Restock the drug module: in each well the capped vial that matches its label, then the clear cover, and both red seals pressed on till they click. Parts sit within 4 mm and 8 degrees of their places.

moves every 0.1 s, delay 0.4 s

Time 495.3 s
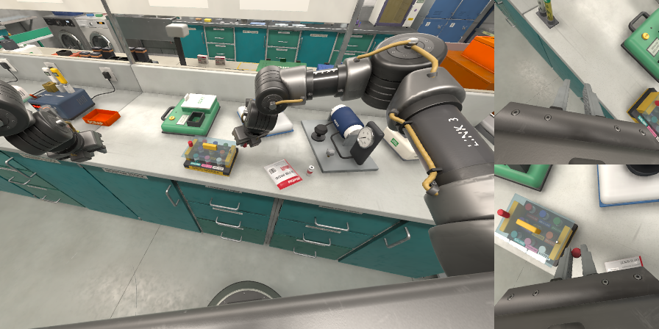C549 R493611376477586546589500545017e568532336 L374602354474580554590500543026e351532274

R496510501
R499506500500500500500
hold
hold
R501500500
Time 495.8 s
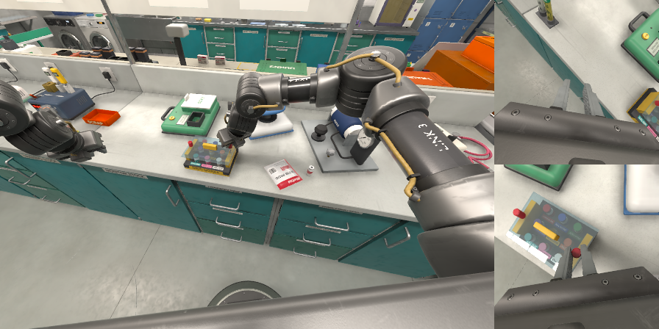C549 R481616378473586544586500552017e557537337 L374602354474580554590500543026e351532274

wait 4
R500502500
R500504500
R500506500
R501507500
R501507500
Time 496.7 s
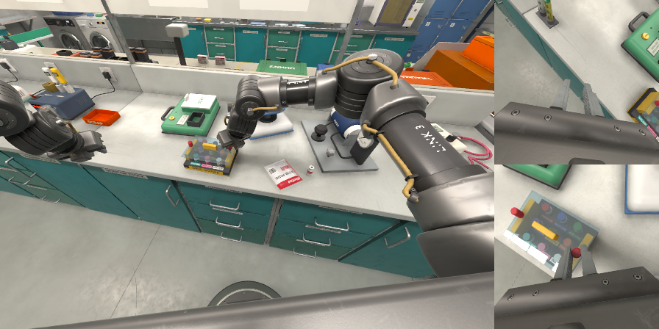C549 R480617379473586544586500552017e556538337 L374602354474580554590500543026e351532274

R500506500
R500506500
R500507500
R500506500
hold
